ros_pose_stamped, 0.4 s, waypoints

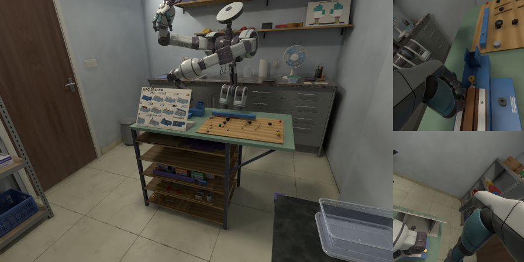R 650 -221 1494, 0 0 -100, 100 0 0, 119, tips 21 -14 152, 30 130 154, 6 130 155. L 606 -82 914, 9 -7 -99, 80 -59 11, 12, tips 24 -44 152, 34 -77 154, 8 -75 154. Base. Camera 1834 1043 1395, -70 -58 -41, -63 78 -4
right_pose: {position: {x: 0.6501, y: -0.2207, z: 1.4940}, orientation: {x: -0.707, y: -0.708, z: 0.000, w: 0.000}}
right_gripper: {position: 0.1190}
right_thumb: {thumb_x: 0.0213, thumb_y: -0.0136, thumb_z: 0.1519}
right_index: {index_x: 0.0300, index_y: 0.1296, index_z: 0.1536}
right_middle: {middle_x: 0.0057, middle_y: 0.1303, middle_z: 0.1545}
left_pose: {position: {x: 0.6065, y: -0.0819, z: 0.9144}, orientation: {x: 0.890, y: 0.452, z: 0.027, w: 0.051}}
left_gripper: {position: 0.0121}
left_thumb: {thumb_x: 0.0237, thumb_y: -0.0435, thumb_z: 0.1523}
left_index: {index_x: 0.0337, index_y: -0.0768, index_z: 0.1542}
left_middle: {middle_x: 0.0081, middle_y: -0.0753, middle_z: 0.1539}
base: {forward: 0.0000, left: 0.0000, turn_left: 0.000}

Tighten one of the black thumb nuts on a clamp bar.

right_pose: {position: {x: 0.6497, y: -0.2207, z: 1.4943}, orientation: {x: -0.707, y: -0.708, z: -0.001, w: 0.000}}
right_thumb: {thumb_x: 0.0212, thumb_y: -0.0135, thumb_z: 0.1519}
left_pose: {position: {x: 0.6066, y: -0.0820, z: 0.9148}, orientation: {x: 0.890, y: 0.453, z: 0.027, w: 0.052}}
left_gripper: {position: 0.0000}
left_thumb: {thumb_x: 0.0207, thumb_y: -0.0694, thumb_z: 0.1423}
left_index: {index_x: 0.0312, index_y: -0.0625, index_z: 0.1495}
left_middle: {middle_x: 0.0080, middle_y: -0.0635, middle_z: 0.1484}
